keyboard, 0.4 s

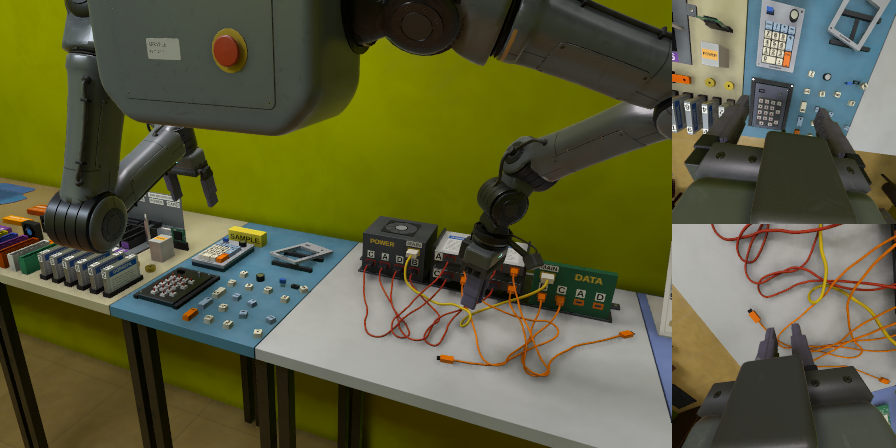R 270 477 833, -11 99 10, 62 -1 78, 22. L -333 369 1109, 11 97 24, 91 0 -40, 94. Base. Camera 593, 0 36 93, 100 -1 0

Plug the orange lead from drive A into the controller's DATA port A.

R> a26 f5 s31 q14
